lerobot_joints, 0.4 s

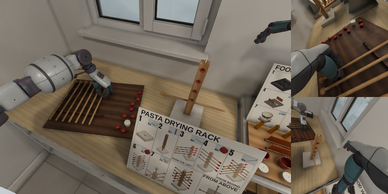R joints 109 66 -72 107 92 -68 2, 706 -295 425, 1 0 -100, 78 63 1, 119, tips 21 -44 130, 30 160 131, 5 160 132. L joints 65 55 -47 76 89 -76 -73, 703 457 34, -3 21 -98, -16 97 21, 7, tips 21 -44 154, 34 -71 155, 9 -72 155. Torso joints 484. Base. Head 17 48. Camera 189 23 686, 64 19 -74, 29 -96 0
{"right_j1.pos": 109.3, "right_j2.pos": 66.2, "right_j3.pos": -71.5, "right_j4.pos": 106.8, "right_j5.pos": 92.1, "right_j6.pos": -67.9, "right_j7.pos": 1.8, "right_grip.pos": 100, "right_thumb_x.pos": 21.1, "right_thumb_y.pos": -43.8, "right_thumb_z.pos": 130.3, "right_index_x.pos": 29.6, "right_index_y.pos": 160.0, "right_index_z.pos": 130.7, "right_middle_x.pos": 5.5, "right_middle_y.pos": 159.9, "right_middle_z.pos": 131.7, "left_j1.pos": 64.7, "left_j2.pos": 55.0, "left_j3.pos": -46.7, "left_j4.pos": 76.3, "left_j5.pos": 89.0, "left_j6.pos": -76.4, "left_j7.pos": -72.5, "left_grip.pos": 6, "left_thumb_x.pos": 21.3, "left_thumb_y.pos": -43.6, "left_thumb_z.pos": 153.7, "left_index_x.pos": 33.9, "left_index_y.pos": -71.1, "left_index_z.pos": 154.9, "left_middle_x.pos": 8.8, "left_middle_y.pos": -71.9, "left_middle_z.pos": 154.7, "t1.pos": 483.6, "forward.pos": 0.0, "left.pos": 0.0, "turn_left.pos": 0.0, "pan.pos": 16.7, "tilt.pos": 47.8}

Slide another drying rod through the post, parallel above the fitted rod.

{"right_j1.pos": 109.4, "right_j2.pos": 66.2, "right_j3.pos": -71.5, "right_j4.pos": 106.8, "right_j5.pos": 92.1, "right_j6.pos": -67.9, "right_j7.pos": 1.8, "right_grip.pos": 100, "right_thumb_x.pos": 21.4, "right_thumb_y.pos": -44.3, "right_thumb_z.pos": 129.9, "right_index_x.pos": 29.5, "right_index_y.pos": 160.0, "right_index_z.pos": 130.8, "right_middle_x.pos": 5.5, "right_middle_y.pos": 159.9, "right_middle_z.pos": 131.7, "left_j1.pos": 64.7, "left_j2.pos": 55.0, "left_j3.pos": -46.7, "left_j4.pos": 76.3, "left_j5.pos": 89.0, "left_j6.pos": -76.4, "left_j7.pos": -72.5, "left_grip.pos": 0, "left_thumb_x.pos": 23.3, "left_thumb_y.pos": -61.6, "left_thumb_z.pos": 147.6, "left_index_x.pos": 32.7, "left_index_y.pos": -64.5, "left_index_z.pos": 151.8, "left_middle_x.pos": 8.4, "left_middle_y.pos": -64.4, "left_middle_z.pos": 151.2, "t1.pos": 483.6, "forward.pos": 0.0, "left.pos": -0.1, "turn_left.pos": 0.0, "pan.pos": 16.6, "tilt.pos": 47.8}
